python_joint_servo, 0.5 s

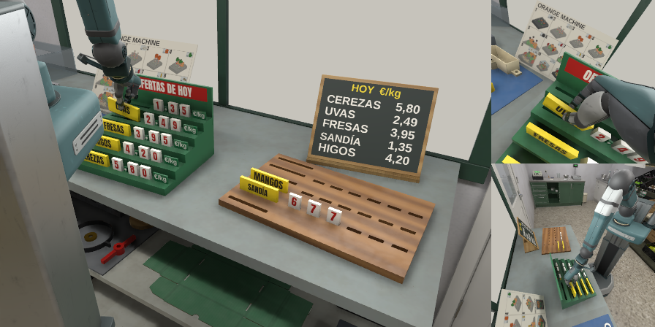R joints 0 51 110 -22 30, 636 25 148, 14 30 -94, 91 -41 0, 0, tips 16 36 124, 16 56 125, 6 45 66. Torso joints 844. Base. Camera -441 -326 567, 87 -1 -49, 0 -100 2
arm.servo_j([0.008, 0.890, 1.921, -0.389, 0.526])
arm.gripper.move(0.000)
arm.move_thumb(0.016, 0.036, 0.124)
arm.move_index(0.016, 0.056, 0.125)
arm.move_middle(0.006, 0.045, 0.066)
torso.move(0.844)
base.move(0.000, 0.000, 0.000)

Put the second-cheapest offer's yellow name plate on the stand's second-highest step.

arm.servo_j([0.009, 0.933, 1.909, -0.444, 0.526])
arm.move_thumb(0.015, 0.042, 0.122)
arm.move_index(0.017, 0.051, 0.124)
arm.move_middle(0.006, 0.044, 0.067)
